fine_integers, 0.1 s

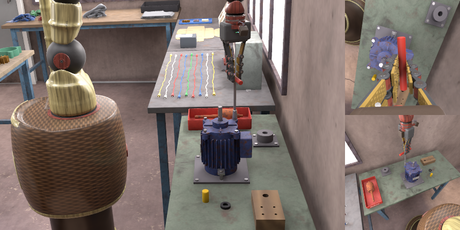R 585 -109 337, 0 0 -100, 100 6 0, 13. Base. Camera 153 -1464 796, 14 91 -39, 98 -18 -5
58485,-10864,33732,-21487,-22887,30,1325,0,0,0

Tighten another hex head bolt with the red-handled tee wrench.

58513,-10829,33682,-26377,-17007,38,0,18,5,1
